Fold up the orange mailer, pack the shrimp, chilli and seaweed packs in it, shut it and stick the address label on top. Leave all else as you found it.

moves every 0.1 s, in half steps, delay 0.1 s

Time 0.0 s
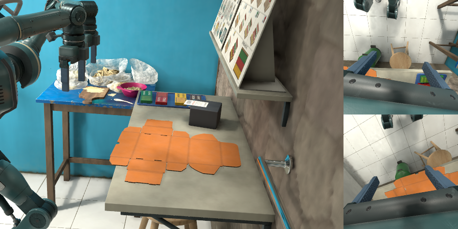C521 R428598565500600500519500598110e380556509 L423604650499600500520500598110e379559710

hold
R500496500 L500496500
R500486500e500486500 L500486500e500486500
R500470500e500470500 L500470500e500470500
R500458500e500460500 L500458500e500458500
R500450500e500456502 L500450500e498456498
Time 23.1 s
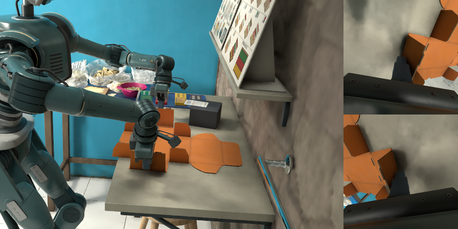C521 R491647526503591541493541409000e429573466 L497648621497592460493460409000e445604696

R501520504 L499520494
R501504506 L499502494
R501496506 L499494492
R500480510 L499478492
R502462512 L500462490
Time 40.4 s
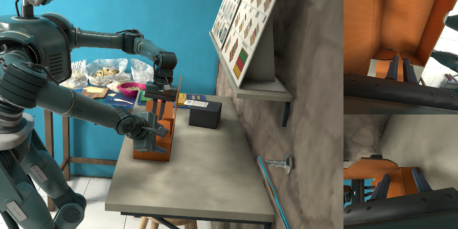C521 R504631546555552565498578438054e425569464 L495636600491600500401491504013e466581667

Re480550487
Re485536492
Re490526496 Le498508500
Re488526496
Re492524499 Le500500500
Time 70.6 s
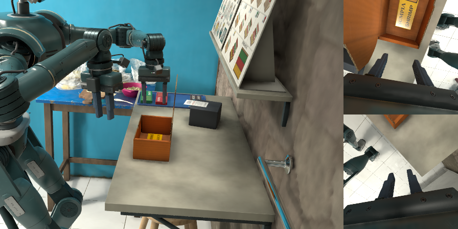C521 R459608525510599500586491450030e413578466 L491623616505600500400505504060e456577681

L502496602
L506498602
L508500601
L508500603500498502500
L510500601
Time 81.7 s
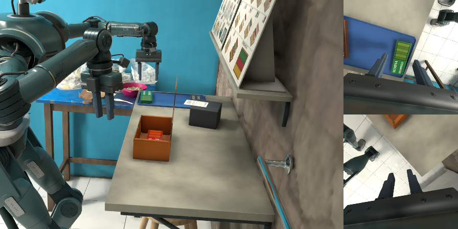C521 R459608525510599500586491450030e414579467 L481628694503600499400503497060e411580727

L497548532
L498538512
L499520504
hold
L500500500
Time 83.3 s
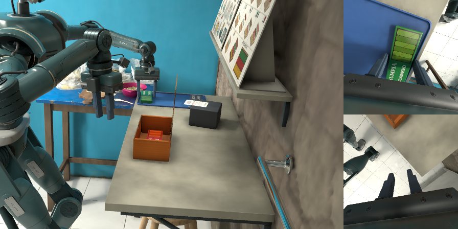C521 R459608525510599500586491450030e414578467 L480648700502600500400502495060e409584727

L500500500500500500497
hold
hold
L500500500500500500497
hold
L500500500500500500497
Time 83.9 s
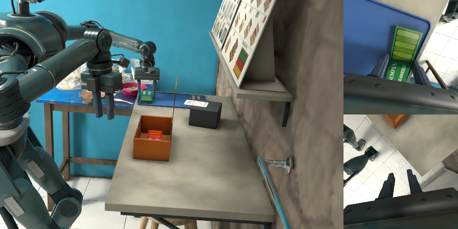C521 R459608525510599500586491450030e414578467 L480648700502600500400502495054e409584727

hold
L500500500500500500497
hold
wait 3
L500488500
L498472498
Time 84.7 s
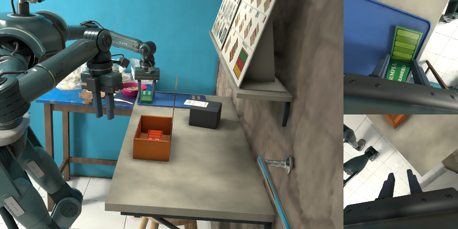C521 R460608525510599500586491450030e414578467 L480647700502600500400502495051e409584727

L500454488
L504440474
L507430455
L510428439500502500500
L510434425
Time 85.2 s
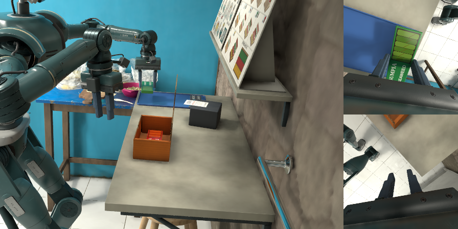C521 R459608525510599500586491450030e414578467 L482631690503600500400503496051e414580726

L511448417500502500500
L513466409500504500500e555488470
L514482401498504498500
L515492397
L515498395500502500500
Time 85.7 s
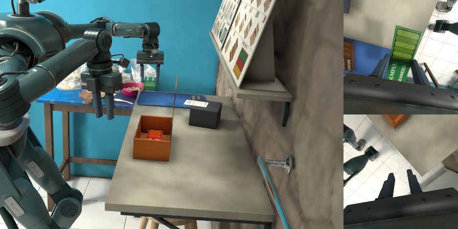C521 R459607525510599500586491450030e414579467 L486623662504600500400504498051e429578717

L515500395500504500500
L515500397
L515500395498502498500
L515500393498502498500
L513500395500504498500
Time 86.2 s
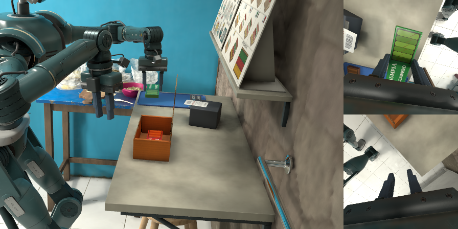C521 R459608525510599500586491450030e414579467 L489623636505600500400505500051e446579699

L511502396
L507504394500502500500
L503504393498502500500
L499504392
L499506394500502500500
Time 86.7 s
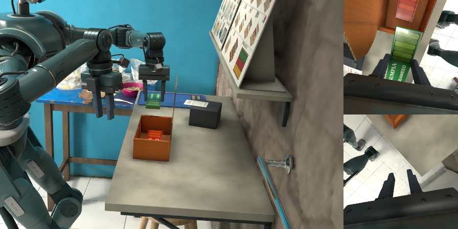C521 R459608525510599500586491450030e414579467 L491624607505600500400505502051e457579676

L499508394500504500500
L501508395
L502510401
L504512410
L505512434
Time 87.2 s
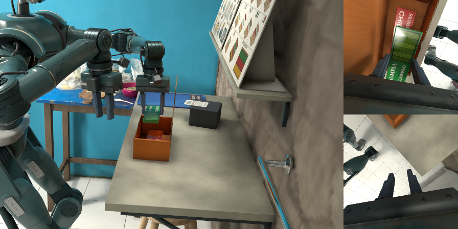C521 R459608525510599500586491450030e414579467 L491627578505600500400505504051e460578649

L503508458
L501504480
hold
hold
L500500500
L502502500
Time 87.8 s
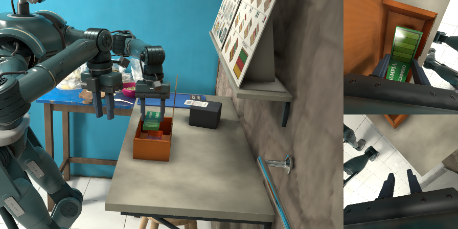C521 R459608525510599500586491450030e414579467 L492627574505600500400505504051e459578643

L504510501
L508520499
L508536499500502500500
L508546499
L506546501
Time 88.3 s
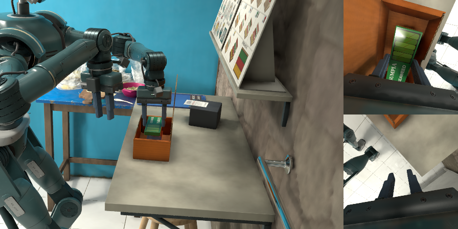C521 R459608525510599500586491450030e414579467 L494636574505600500400505505051e459582643

L502540500
L500528500
L500516500500500500509
L500508500
L500502500
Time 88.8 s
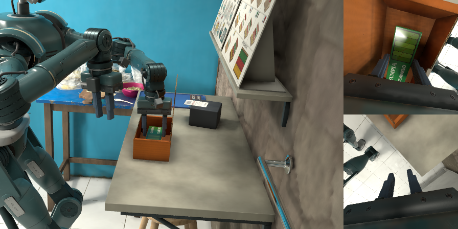C521 R459608525510599500586491450030e414579467 L494641574505600500400505505060e459585642

hold
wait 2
R514496504500498500500 L499484504
R529492511502494502500 L498468510
R550486518503488505500 L498448526
R566482521503484505500e568500531 L495436546500500500497
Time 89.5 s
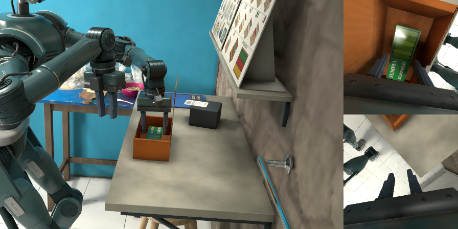C521 R465606527509600501589493454030e421581469 L493635577505600500400505505060e459582646

R581478527503482505500e573486536 L489432567
R586476530503480505500e571468538 L485438583
R588476530503480507500 L481448590500500500497
R589476528503478505500 L479454594
R589484528502474502500 L481460592498500502497
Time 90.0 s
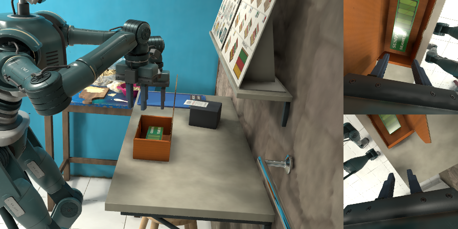C521 R486600534503600505595499469030e440576481 L490620596506600499400506505054e459576669

R587492528502472502500 L488464589493500503500
R577508527502472500500e534446540 L499470579485500504497
R563522524500474498500 L514476567477502504500
R540524515500482498500 L528482555471502503497
R520526511500490498500 L540484543467502503500
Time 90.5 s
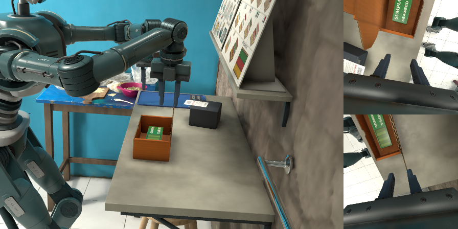C521 R506601541500600506600501493030e451569493 L490612617504599485400505505045e451577691

R510516504 L554486527469500505497
R502504502 L567486511470500507500
L569494487477500506497
L566504470485500504500
L544510465494500501497
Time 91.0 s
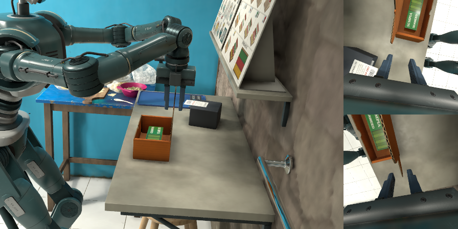C521 R508603542501600506600500496030e451570493 L506609620498592460400500505039e453580688

L523512469498500500500
L509508481498500500497
hold
L498500500500500500497
hold
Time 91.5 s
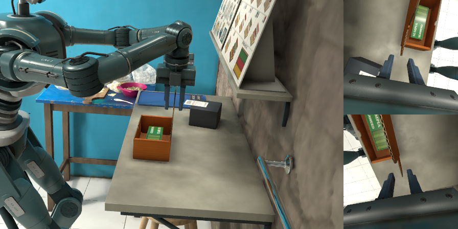C521 R508603542501600507600500496030e451570493 L511611615498591458400500505030e455581683

hold
hold
hold
R502500498
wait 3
R500510502 L501510496
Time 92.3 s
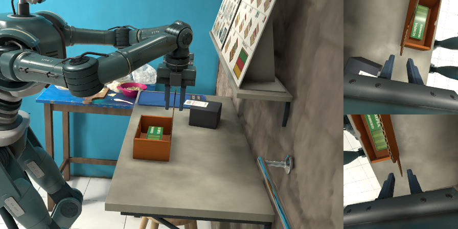C521 R508603542501600507600500496030e451570493 L510611615498591458400500505030e455581683

R497520504500500500497 L499520492500500500497
R495534503 L498532486
R495542503500498500500 L497538483
R496538501 L498534486
R496526501 L500524490500498500500
